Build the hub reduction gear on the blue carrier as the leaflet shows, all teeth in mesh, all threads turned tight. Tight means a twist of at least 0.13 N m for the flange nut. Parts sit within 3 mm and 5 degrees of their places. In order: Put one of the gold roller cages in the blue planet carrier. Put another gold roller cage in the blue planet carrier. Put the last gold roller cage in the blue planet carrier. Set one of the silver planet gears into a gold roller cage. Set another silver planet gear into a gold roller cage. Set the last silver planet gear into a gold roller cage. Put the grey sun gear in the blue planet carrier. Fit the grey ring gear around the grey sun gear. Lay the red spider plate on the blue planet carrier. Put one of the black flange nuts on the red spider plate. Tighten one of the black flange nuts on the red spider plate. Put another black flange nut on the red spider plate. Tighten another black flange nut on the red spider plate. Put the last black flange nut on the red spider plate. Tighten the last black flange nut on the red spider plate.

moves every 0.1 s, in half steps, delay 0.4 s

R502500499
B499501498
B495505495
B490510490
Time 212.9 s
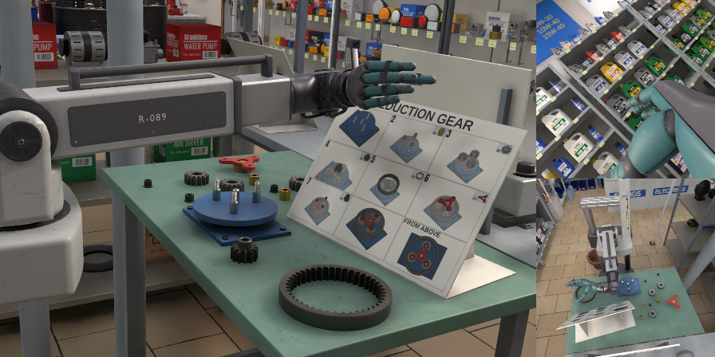C518 R560538504588490454453477415093t515490622i521603619m504605623r487605619l472601598e508553537

B485514484
B480519478
B476524473
B472528469
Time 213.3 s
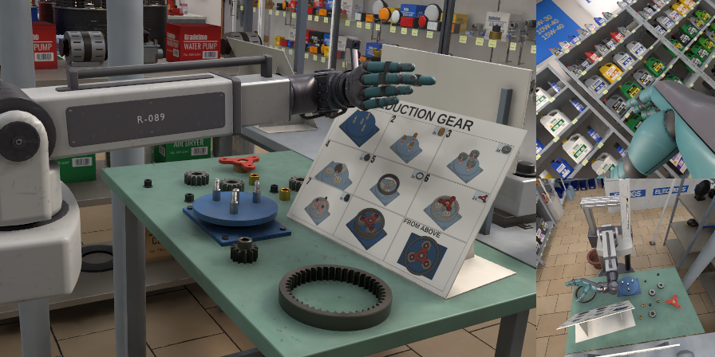C518 R559538503587490453452477415093t515490622i521603619m504605623r487605619l472601598e507553537

B468531465
B465534462
B462537458
B460540455
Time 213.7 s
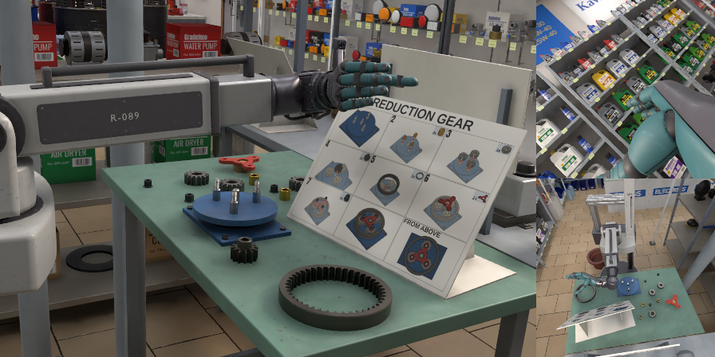C518 R550538496584490447447477419093t515490622i521603619m504605623r487605619l472601598e500553534

B459542454
B458543453
B457544452
B457544452
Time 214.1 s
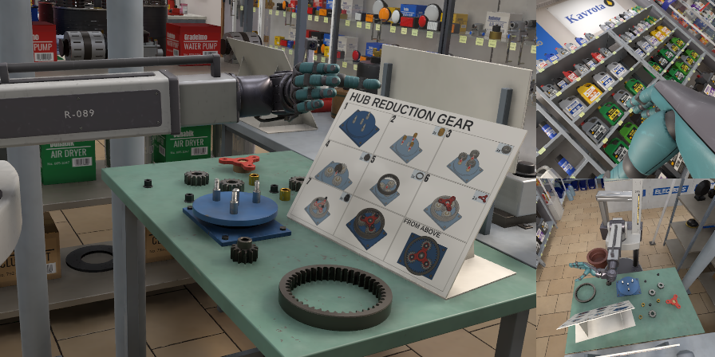C518 R529538485577490437436477426093t515490622i521603619m504605623r487605619l472601598e486553529

B457543453
B459540455
B461539456
B464537459
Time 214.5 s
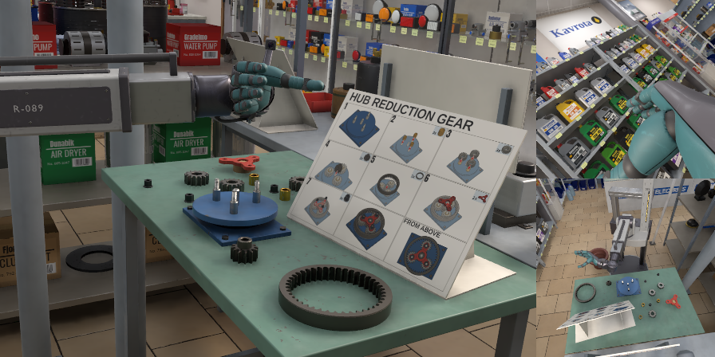C518 R505538476567490426426477436093t515490622i521603619m504605623r487605619l472601598e469553525

B467534463
B470530466
B472527470
B477522475
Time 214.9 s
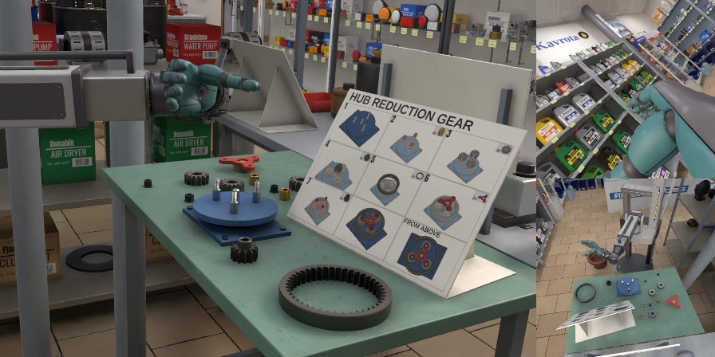C518 R480538470556490418418477447093t515490622i521603619m504605623r487605619l472601598e452553524

B482518480
B486513485
B491508490
B496504495
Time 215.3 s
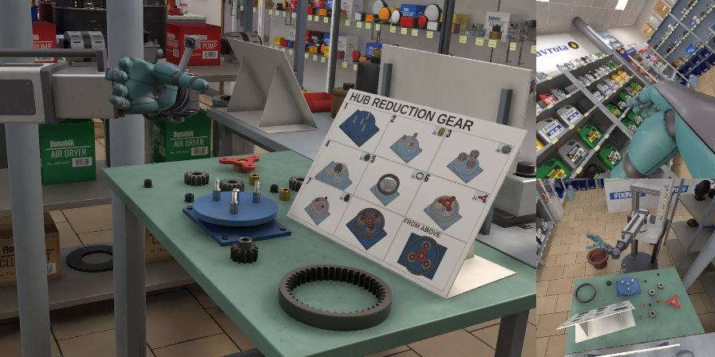C518 R463538469548490413413477456093t515490622i521603619m504605623r487605619l472601598e439553525

hold
hold
hold
hold
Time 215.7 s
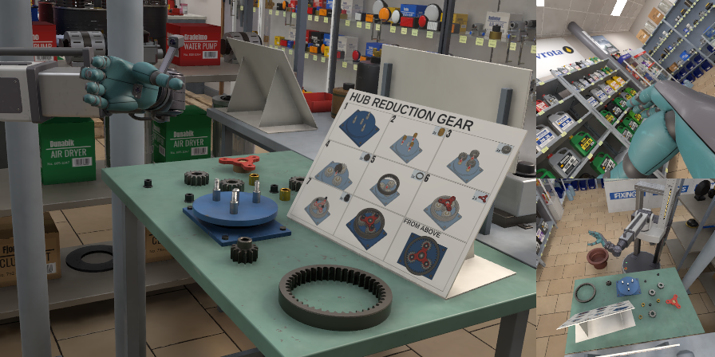C518 R455538468544490411412477459093t515490622i521603619m504605623r487605619l472602598e433553526

hold
hold
Ri499500500m500496501r500499500
Ri497500500m500479500r500485503l500495503
Ri496500500m501449487r500456498l502473507
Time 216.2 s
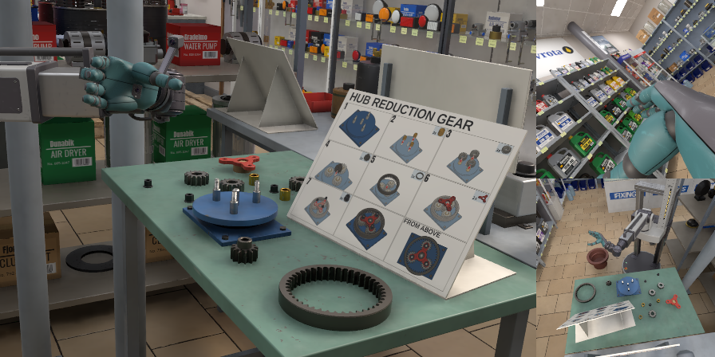C518 R456538468544490411412477459093t515490622i521603619m504605623r487605619l472602598e433553526

Ri496500500m502442471r503435474l506447497
Ri497500500m502458470r504445459l509442476
Rr503472466l507461470
Rm501494491r501494483l504484477
Rm500497493r500498496l502496491
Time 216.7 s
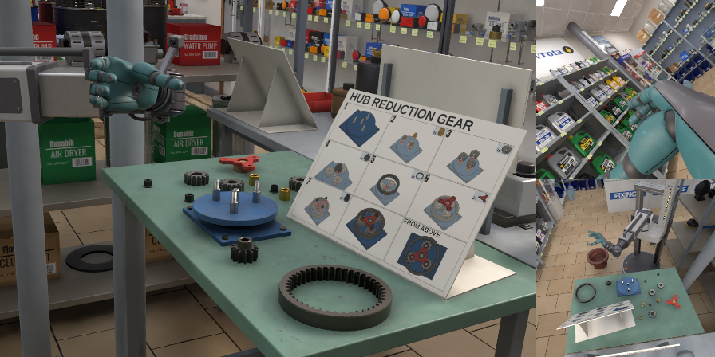C518 R456538468544490411412477459080t515490622i518603619m505568618r487575621l473584605e433553526

R502500499t500501500i500499500m500498494r501498495l502498493
R514494506496494501500t500505500i500496501
R530486516492488502500t500508500i500493502
R546478528486482502500t500510500i500491503r500500498
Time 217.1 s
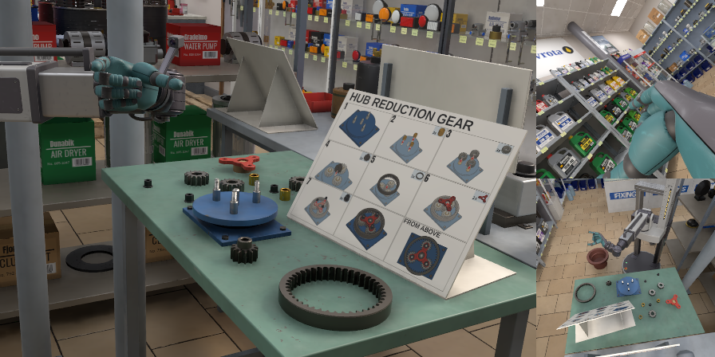C518 R456538468544490411412477459065t515490622i516603619m506538592r491533583l480534576e433553526

R559472537482474503500t500511500
R566470547481470506500t500511500i499494501
R567470557479470506500t500511500i499493501
R569472563477470507500t500509500i500492501
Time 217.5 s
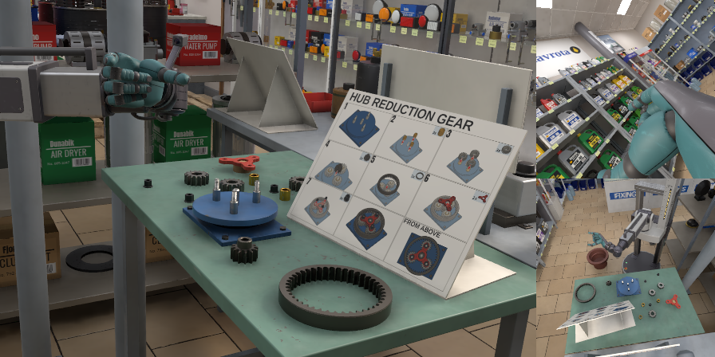C518 R460535471549487414414475455056t515496622i516598620m506537587r492531579l481533571e434553527

R568474568478468509500t500507500i500492501
R565476573478468509500t500505500i500491501
R564478577478468509500t500504500i500491500
R563482579478468511500t500504500i500494500
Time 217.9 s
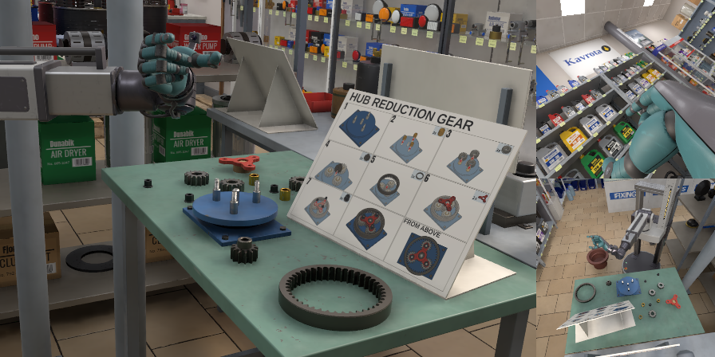C518 R475528483567477429427464443038t515510622i515589622m506537587r492531578l481533571e436553533

R560486582479470513500t500499500i500498500
R555490586479470513500t500499500i500499500
R553494589479470513500t500501500
R549498590479470513500t500501500i500497500
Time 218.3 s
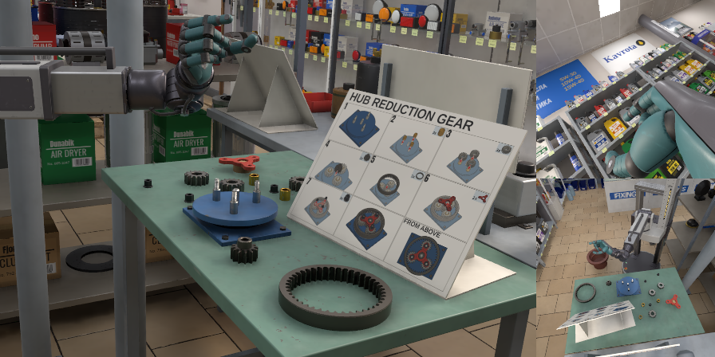C518 R490523500582472450444450435026t515516622i515578623m506537587r492531578l481533571e439554540

R546502593479470513500t501508498i501490499m500499498r500499497l501499498
R544506593477472515500t500501500i500501500m500499500r499500500l501500500
R542510592477474515500m500500501
R536514596479474514500r500501501
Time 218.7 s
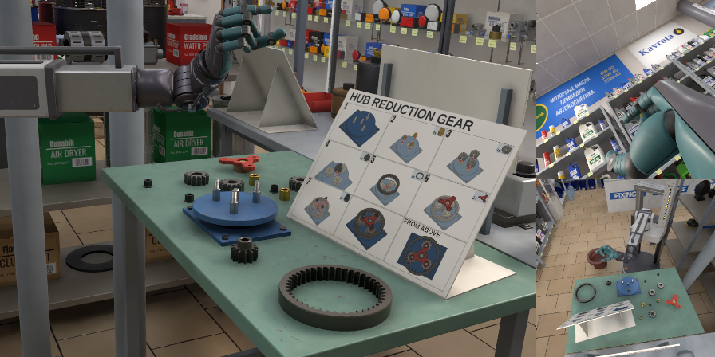C518 R503521521593474474463435434024t515517622i515576623m506537587r492531578l481533571e441554547

R532518595480474516500
R531522597478474517500
R528526596476476518500
R526532595477476519500
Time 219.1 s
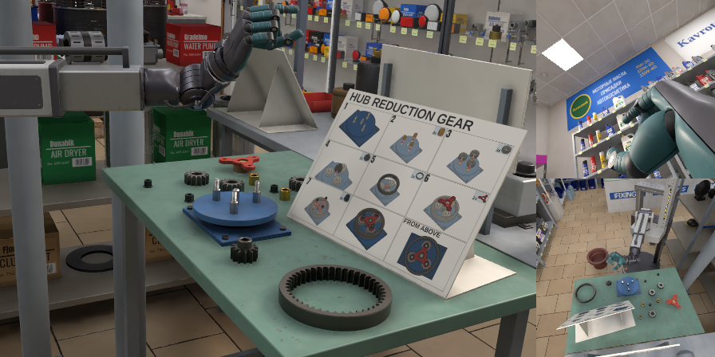C518 R511522540598481494481423439021t515519622i516574623m506536586r491531578l482532570e443555554

R521534594477476519500
R517538593475478520500
R514544592475480522500
R511548588475480522500
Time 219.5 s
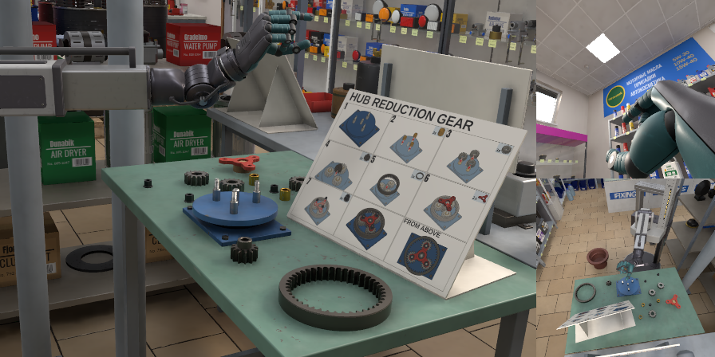C518 R519528566599496516504412453023t515518622i516576623m506536587r491532578l482532570e444556561

R507550588473480522500
R504554584473482522500
R501556581473484522500
R499560575471486523500
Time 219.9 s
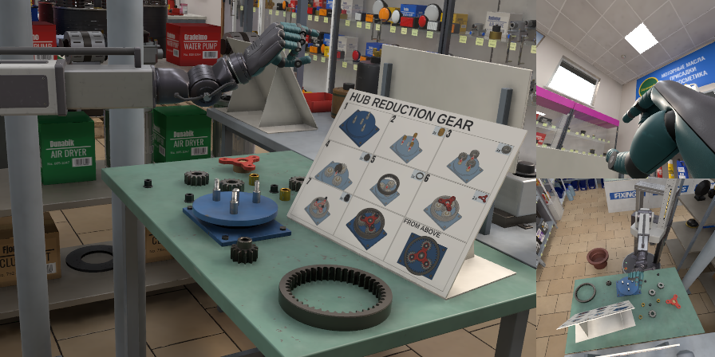C518 R522538587594515530523407472023t515518622i516576623m506536587r491532578l482532570e445557569

R498564570471488523500
R494566564471490523500
R492566559469490524500
R491566553469492524500
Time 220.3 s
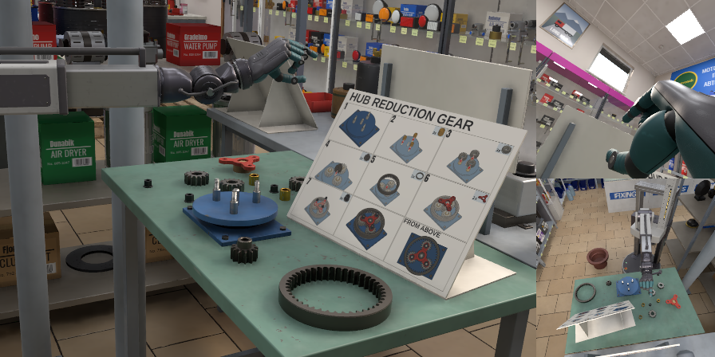C518 R523551606586536536541409495023t515518622i516576623m506536587r491532578l482532570e446558577

R489566547469494524500
R485564540469496522500
R484562532468500520500
R485562525468502520500
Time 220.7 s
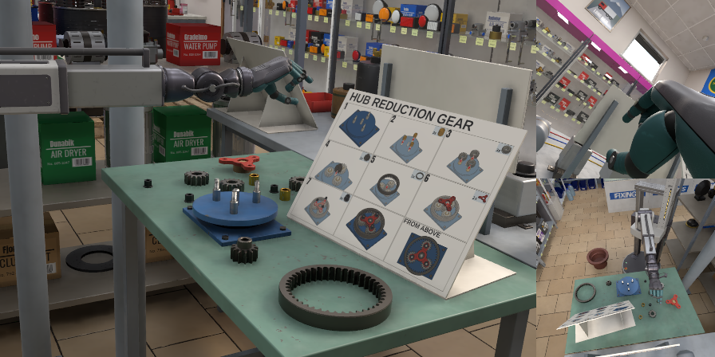C518 R521566620576558531555418518023t515518622i516576623m506536587r491532578l482532570e446559586

R485558519468502520500
R483554513468504520500
R485552505468508518500
R485548498467508516500
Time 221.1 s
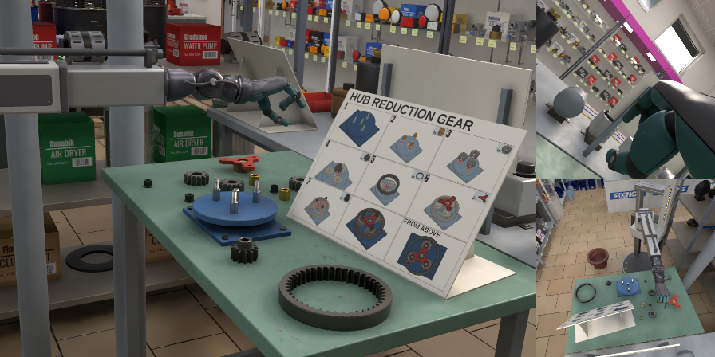C518 R518581628565574516566434537023t515518622i516576623m506536587r491532578l482532570e446560594

R484542494465510515500
R483538491466512512500
R483534486466514512500
R484528482467516510500
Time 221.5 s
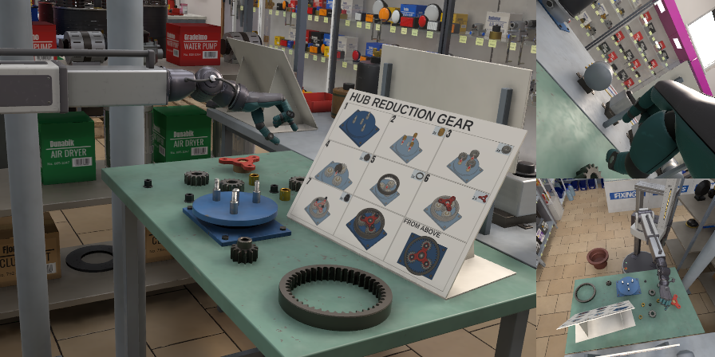C518 R514593630555583497574452546023t515518622i516576623m506536587r491532578l482532570e445562603

R484524480467518508500
R483520478466518506500
R481514478468518503500
R480510475467520501500
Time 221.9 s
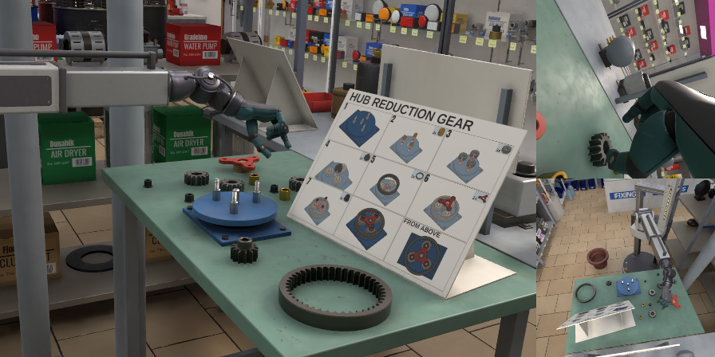C518 R509602626545583468583475549023t515518622i516576623m506536587r491532578l482532570e444564611

R481506477468522499500
R479502479470522498500
R479502485472520498500
R484512509480512497500
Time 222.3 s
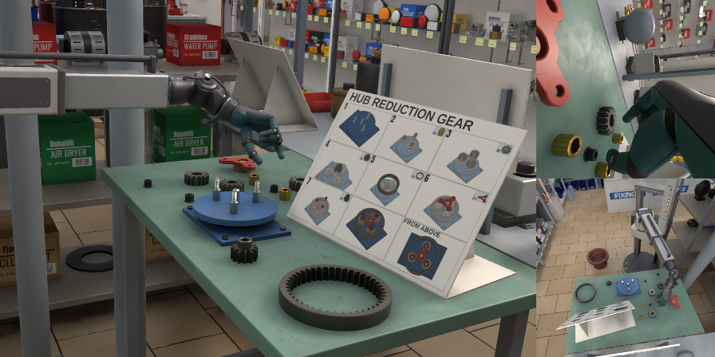C518 R505606621536574443590489542023t515518622i516576623m506536587r491532578l482532570e442567620

R491526532492502500500
R491530532495496506500
R489526520494496508500
R494514508
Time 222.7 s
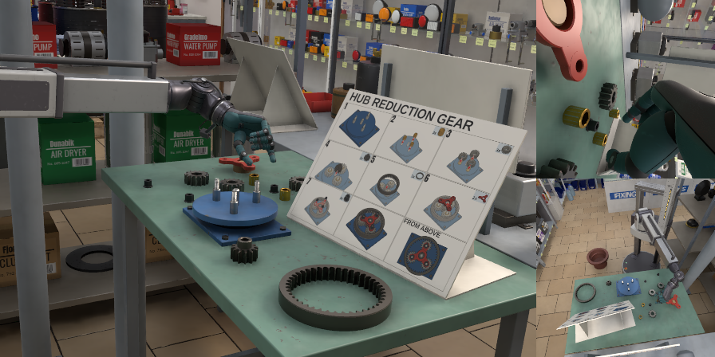C518 R500607616527559424595495530023t515518622i516576623m506536587r491532578l482532570e440572628

R499504502
R500500500501500502500
hold
R501500498
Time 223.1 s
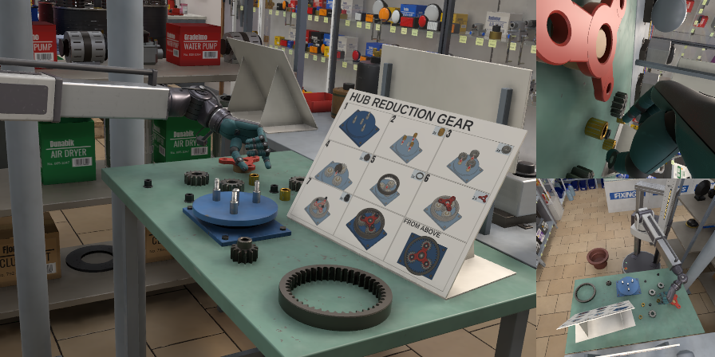C518 R497612622527556421595499532023t515518622i516576623m506536587r491532578l482532570e439577635

hold
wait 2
R503498495
hold
R501500498
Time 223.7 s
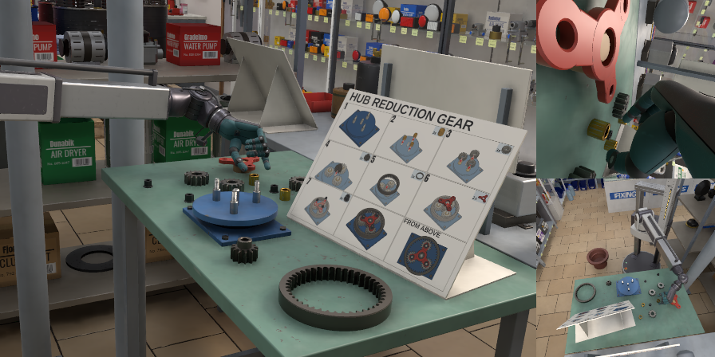C518 R497612623526556421595500532023t515518622i516576623m506536587r491532578l482532570e439577635

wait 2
R497514497t500505500i500497500
R495528497t500507500i500496500
R497530497i500496500
R499524498t500505500i500496500
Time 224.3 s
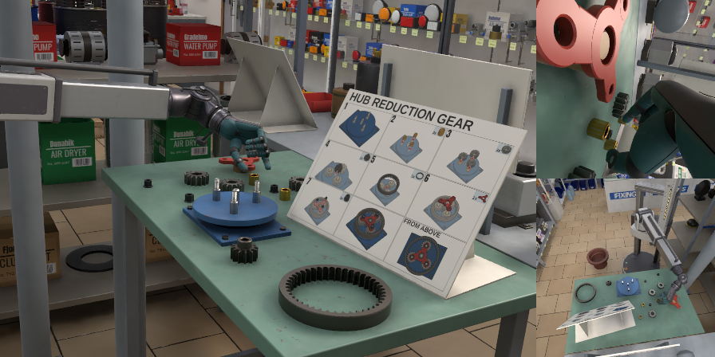C518 R498612622526556421595500532023t515518622i516576623m506536587r491532578l482532570e439577635

R501514498t500504500i500496500
R501508498t500504500i500495500
Rt500505500i500495500
Rt500505500i500495500
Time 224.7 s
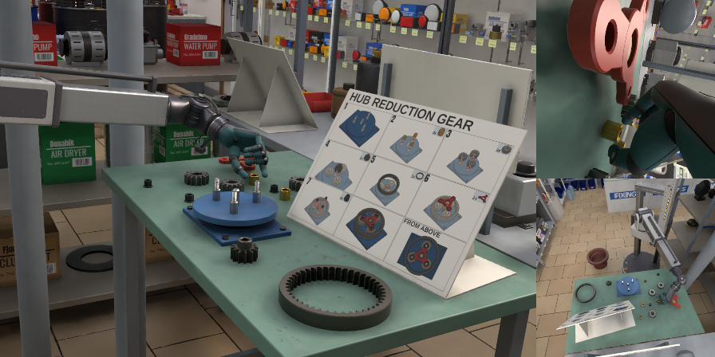C518 R497618622526556421595500532015t515524622i516572623m506536587r491532578l482532570e439581635

Rt500505499i500495499
Rm500500499
Rt501510496i501489498m500499497r500499497l501499498
Rt501517493i502483496m500498496r500499496l501499496
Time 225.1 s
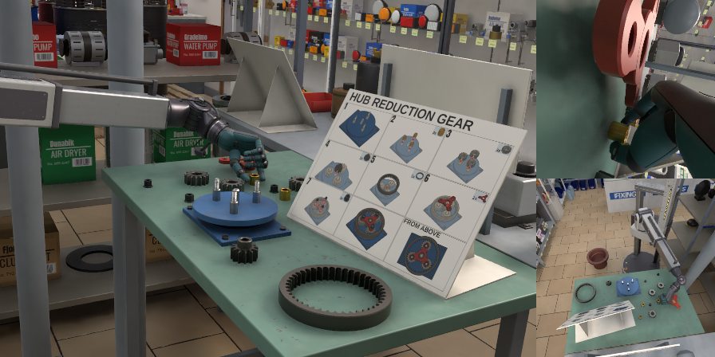C518 R497619622526556421595500532008t515528622i516567623m506536587r491532578l482532570e439583635

Rt502518493i503481495m500498496r500499496l502499496
Rm500498496r500499496l502499496
Rm500498496r500499496l502500496
Rm500499496r500499496l501499496
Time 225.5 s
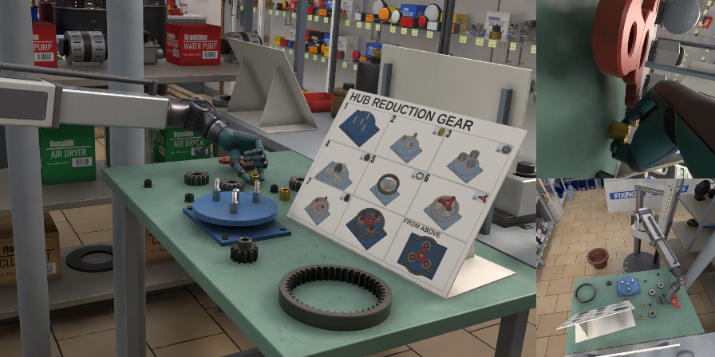C518 R497619622526556421595500532004t516531622i515565623m506536585r492531577l482532569e439583635

Rt501517494m500499496r500499496l501499496
Rm500499496r500499496l500499496
R499498498m501499496r500499496
R499492498i502485496m501499496r500499496
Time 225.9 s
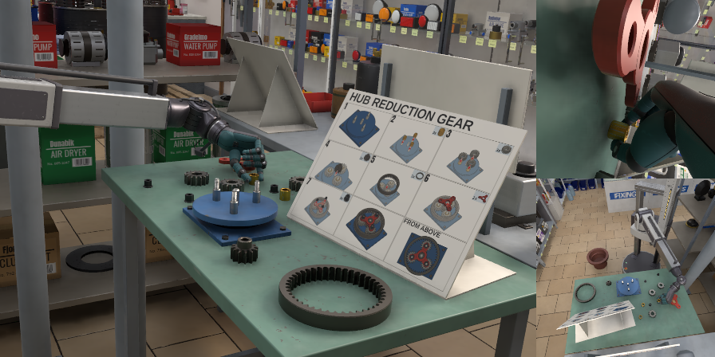C518 R497619622526556421595500532002t516531622i516564622m506533580r492530573l484531563e439583635

R502482499m500499496r500500496l500501499
R501470498
R501452496t503517494m500500497r500500496l500501499
R499436490
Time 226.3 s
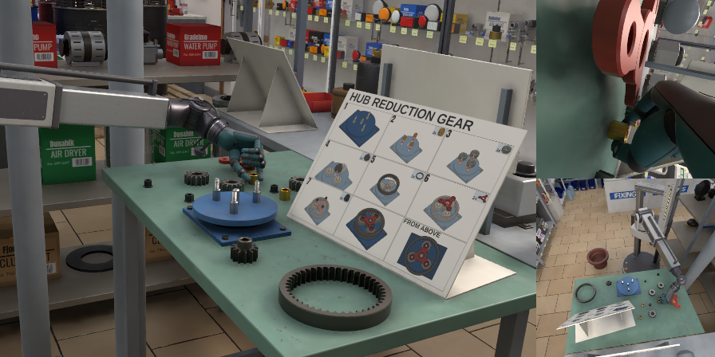C518 R497619622526556421595500532001t515531622i516563622m507532576r492529568l483530559e439583635

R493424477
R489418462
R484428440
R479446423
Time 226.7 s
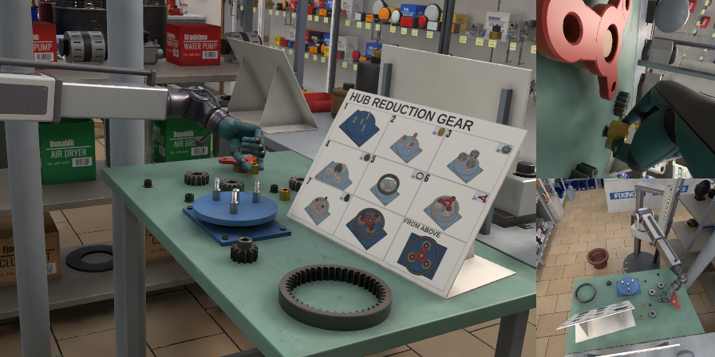C518 R497611622526556421595500532001t515531622i516563622m507532572r492529565l483531557e438577635

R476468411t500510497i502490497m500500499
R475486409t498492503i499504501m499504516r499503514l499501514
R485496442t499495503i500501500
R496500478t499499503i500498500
